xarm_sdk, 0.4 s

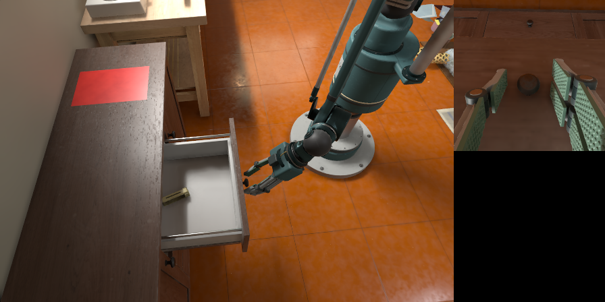R 669 551 669, 64 -1 -77, 1 100 0, 65. Camera 782 995 1617, -3 -53 -85, -100 10 -2
arm.set_servo_cartesian([668.6, 551.1, 669.1, -179.9, 39.5, 179.7])
arm.set_gripper_position(339)

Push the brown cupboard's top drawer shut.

arm.set_servo_cartesian([668.7, 551.2, 669.0, -179.8, 39.6, 179.7])
arm.set_gripper_position(132)
